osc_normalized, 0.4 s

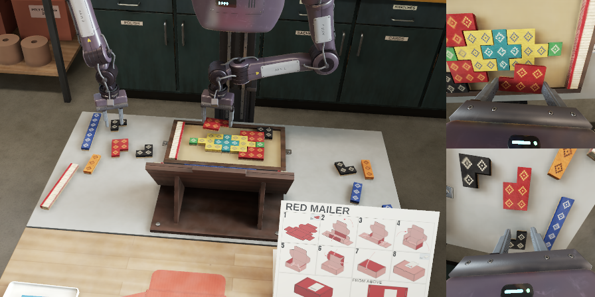R 140 -436 52, 0 0 -100, 37 -93 0, 42. L 104 -58 59, 0 0 -100, -13 -99 0, 89. Base. Camera 1594 49 1204, -76 -4 -65, -8 100 2

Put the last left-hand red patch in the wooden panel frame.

[-0.040, -0.487, -0.069, 0.003, -0.004, -0.416, 0.24, 0.020, -0.288, -0.074, 0.007, 0.004, 0.177, -0.53, 0.000, 0.000, 0.000]
